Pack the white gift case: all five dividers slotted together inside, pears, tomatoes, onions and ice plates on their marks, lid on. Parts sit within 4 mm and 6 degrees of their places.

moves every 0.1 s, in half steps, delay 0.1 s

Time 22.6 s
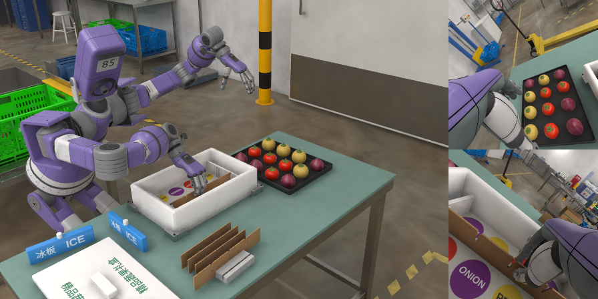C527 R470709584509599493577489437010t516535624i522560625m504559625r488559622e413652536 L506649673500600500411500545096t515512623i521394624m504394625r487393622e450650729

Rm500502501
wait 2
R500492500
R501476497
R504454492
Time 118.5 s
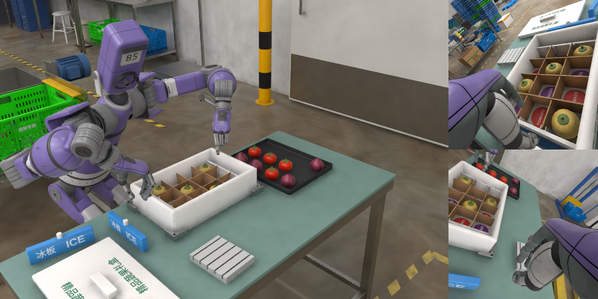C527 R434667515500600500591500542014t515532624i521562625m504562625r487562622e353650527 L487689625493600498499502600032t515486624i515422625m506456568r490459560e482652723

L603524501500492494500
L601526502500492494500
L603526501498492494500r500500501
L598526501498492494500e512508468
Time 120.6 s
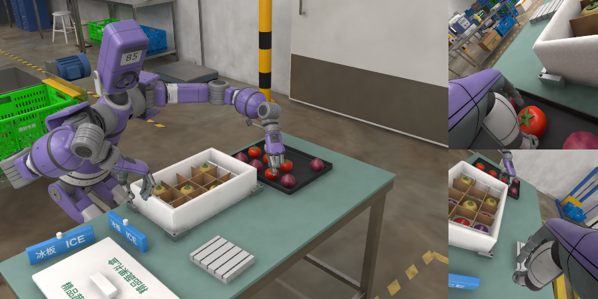C527 R434667515500600500591500542014t515532624i521562625m504562625r487562622e353650527 L538715625501600497485503599036t515488624i515418625m506457574r490460566e488664706

hold
hold
hold
Lt500494500i500505500
hold
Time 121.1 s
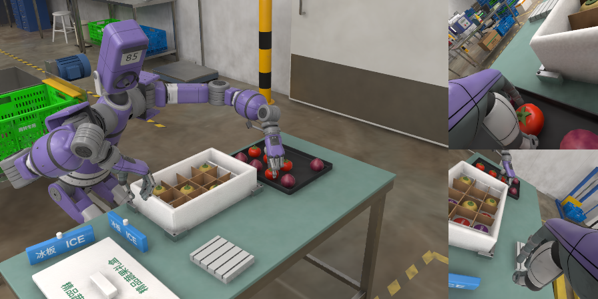C527 R434667515500600500591500542014t515532624i521562625m504562625r487562622e353650527 L538716625501600497485503599036t515488624i515418625m506457574r490460566e488665706

Li500505500
Lt501496500i500505500
Lt500501500i500500501
Lt500496500i500503500r500500499
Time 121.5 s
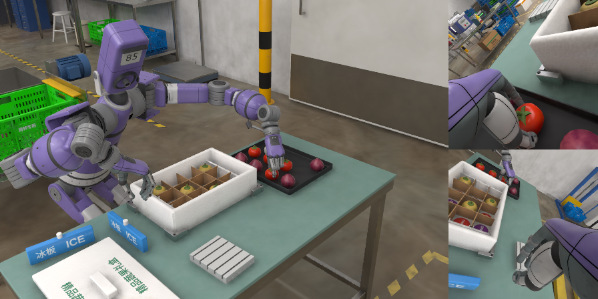C527 R434667515500600500591500542014t515532624i521562625m504562625r487562622e353650527 L538716625501600497485503599029t515484624i515424625m506457574r490460566e488665706

Lt501493499i501506499m500500497r500500497
hold
Lt501492499i501508499m500500497r500500497
Lm500500497r500500497
Lt500493499m500500497
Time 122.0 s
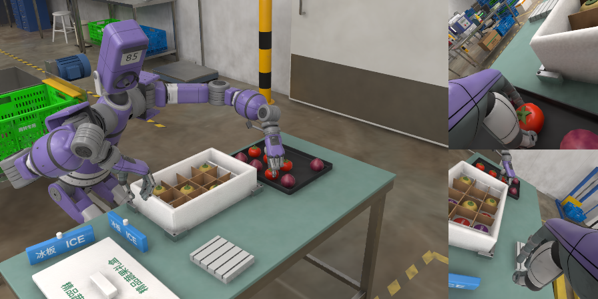C527 R434667515500600500591500542014t515532624i521562625m504562625r487562622e353650527 L538716625501600497485503599027t515482624i515425625m506457571r490460563e488665706

Lr500499498
L500496500m500500498
L500490500
L500480500
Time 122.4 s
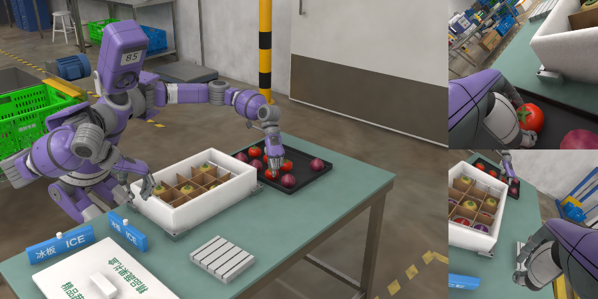C527 R434667515500600500591500542014t515532624i521562625m504562625r487562622e353650527 L538716625501600497485503599026t515482624i515425625m506457568r490459560e488665706

L500470500t500493499i500506499
L495452498t500494500i500505500
L490432495t500495500i500504500r500500499
L479418489500502500500t500494499i500506499m500499499r500499499e501460502
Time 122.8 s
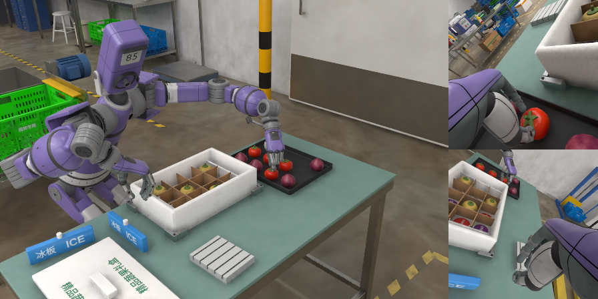C527 R434667515500600500591500542014t515532624i521562625m504562625r487562622e353650527 L538709625501600497485503599014t515474623i516433624m506457567r490459560e488662707

L468424482t500501501i499501501m500500507r500501506e499460503
L478456487t500500501i499501501
L494486496t500499501i500502501
L500500500t500497500i501505500r500500502
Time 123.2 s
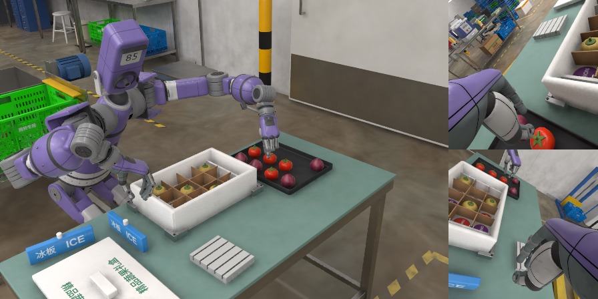C527 R434667515500600500591500542014t515532624i521562625m504562625r487562622e353650527 L533695622502600497485503599011t515472624i515436625m506457572r490460564e488655707

Lt500496500i501505500
Lt500496500i501505500
Li500505500
Lt500497500i500505500
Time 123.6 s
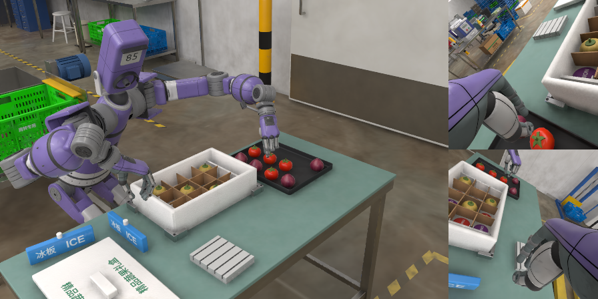C527 R434667515500600500591500542014t515532624i521562625m504562625r487562622e353650527 L533695622501600497485503599004t515467624i516441626m506457574r490460566e488655707

Lt499497500i500505500
Lt500497501i501505500
Lt500496500
L500502500500498500500t500503500i499493499
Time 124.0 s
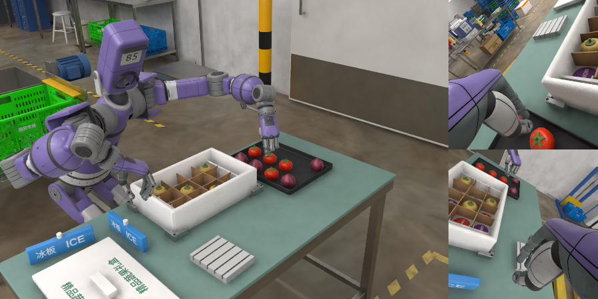C527 R434667515500600500591500542014t515532624i521562625m504562625r487562622e353650527 L533695623501600497485503599000t515464624i516446626m506457574r490460566e488655707

L503506501500490500500t500509500i498485500
L506510504500482500500t500515500i498478501
L507514508500476500500t500517500i499481500
L509518507500470500500t500517500i500484500
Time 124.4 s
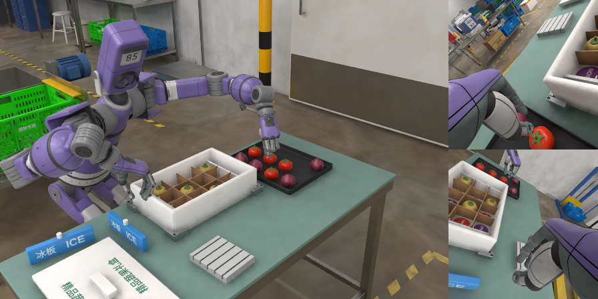C527 R434667515500600500591500542014t515532624i521562625m504562625r487562622e353650527 L533696623501600497480503598007t515469624i516438625m506456574r490460566e488655708

L509520507500466500500i500490499
L509520507500466500500
L510520509500468500500
L511518507499470498500
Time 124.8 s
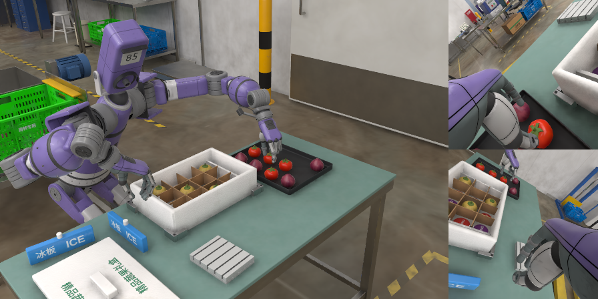C527 R434667515500600500591500542014t515532624i521562625m504562625r487562622e353650527 L535700625502600498456503590035t515488625i515418625m506456574r490460566e487655711

L508516505499476498500e498490505
L506512504500480500500e499492503
L503508503500486500500
L503506501500490500500
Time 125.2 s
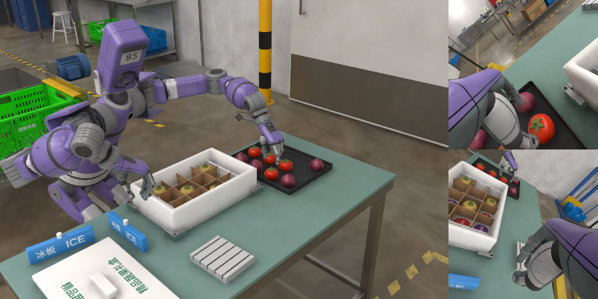C527 R434667515500600500591500542014t515532624i521562625m504562625r487562622e353650527 L537703626503600498440503580036t515488625i515418625m506456574r490460566e487654712

L503500501
hold
hold
L499518498
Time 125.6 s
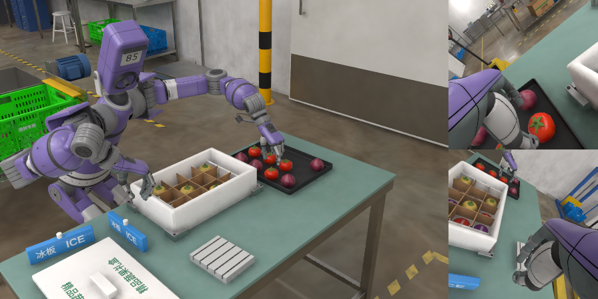C527 R434667515500600500591500542014t515532624i521562625m504562625r487562622e353650527 L538704626503600498436503577036t515488625i515418625m506456574r490460566e487655712

L496536495
L496546495
L499546496
L500538500501500502500
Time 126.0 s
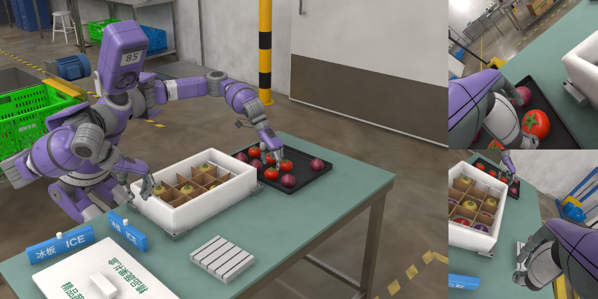C527 R434667515500600500591500542014t515532624i521562625m504562625r487562622e353650527 L537709626503600498436503577036t515488625i515418625m506456574r490460566e487657712

L500526500
L500514500
hold
hold
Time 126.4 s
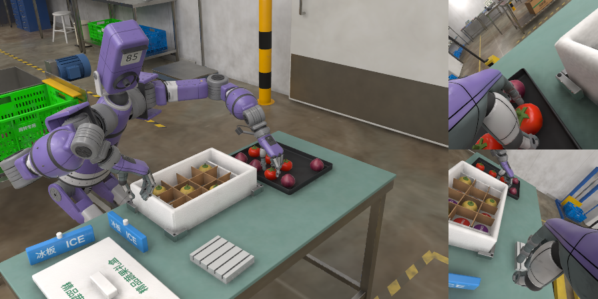C527 R434667515500600500591500542014t515532624i521562625m504562625r487562622e353650527 L537717625502600498436502577036t515488625i515418625m506456574r490460566e487660711

hold
Lt500493500i500505500
hold
Li500505500
Lt500496500i500505500
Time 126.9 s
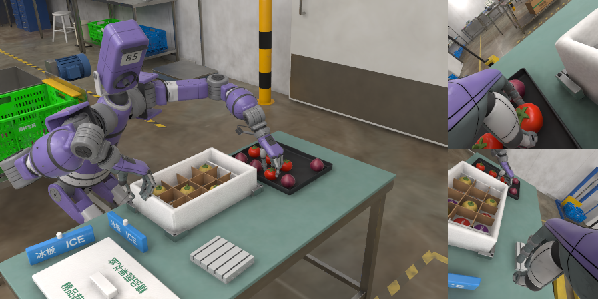C527 R434667515500600500591500542014t515532624i521562625m504562625r487562622e353650527 L537717625502600498436503577029t515483625i515422625m506456574r490460566e487660711

Lt500499500i500501500
Lt500495499i500505499m500500499r500500499
Lt501490498i501509499m500500497r500500497
Lt501489498i501511499
Lt500488498i501512498m500500497r500500497
Li501512498m500500497r500500497
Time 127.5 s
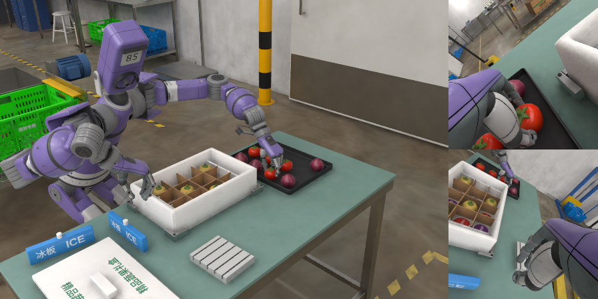C527 R434667515500600500591500542014t515532624i521562625m504562625r487562622e353650527 L537716625502600498436503577025t515480624i515424625m506456571r490460564e487660711

Lm500500497r500500497
Lt501488498m500500497r500500497
L500496500
L500490500m500500497r500499497
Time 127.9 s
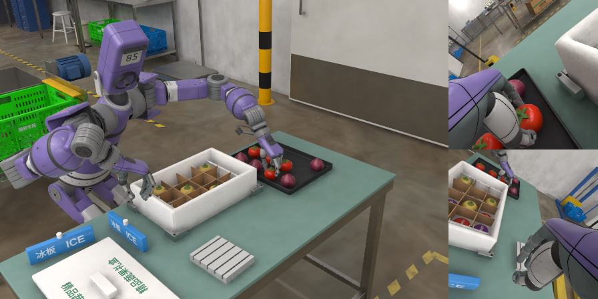C527 R434667515500600500591500542014t515532624i521562625m504562625r487562622e353650527 L537717625502600498436503577025t515480624i515425625m506456568r490460560e487660711

L500478500
L499466498m500500497
L494448496500502500500m500499498r500499499e500474500
L487424492500504500500e498462501
